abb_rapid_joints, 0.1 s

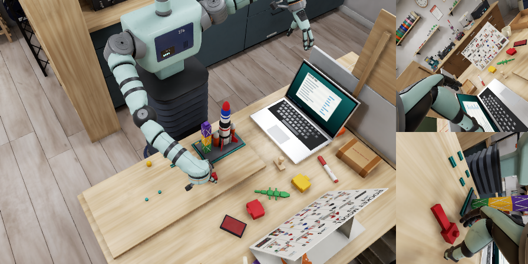R joints 67 26 -59 32 143 -108 -123, 551 -137 54, 28 40 -87, -92 36 -13, 59, tips 12 3 105, 18 75 106, 3 74 105. L joints 83 95 -47 111 123 -101 71, 438 340 440, 0 0 -100, -100 0 0, 81, tips 13 10 103, 18 -89 104, 3 -90 105. Torso joints 352. Base. Camera 1097 -550 1254, -51 32 -80, 56 83 -2
T_ROB_R: MoveAbsJ [67.0,25.8,-58.8,32.4,143.3,-108.0,-123.2], vmax, fine, tool0;
T_ROB_R: g_MoveTo 58.6;
T_ROB_R: Set_thumb [12.4,2.9,105.0];
T_ROB_R: Set_index [17.6,74.5,105.7];
T_ROB_R: Set_middle [3.5,73.7,105.2];
T_ROB_L: MoveAbsJ [83.2,95.1,-47.1,110.5,123.2,-100.6,70.5], vmax, fine, tool0;
T_ROB_L: g_MoveTo 80.6;
T_ROB_L: Set_thumb [12.7,10.3,103.3];
T_ROB_L: Set_index [17.8,-89.0,104.3];
T_ROB_L: Set_middle [3.4,-89.5,105.2];
Set_torso [351.9];
Set_base [0.0,0.0,0.0];

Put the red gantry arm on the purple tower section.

T_ROB_R: MoveAbsJ [66.9,23.5,-58.5,28.1,142.2,-107.8,-125.9], vmax, fine, tool0;
T_ROB_R: g_MoveTo 41.2;
T_ROB_R: Set_thumb [12.4,11.9,105.0];
T_ROB_R: Set_index [17.6,64.5,105.7];
T_ROB_R: Set_middle [3.5,61.7,105.2];
Set_base [0.0,-0.1,0.0];
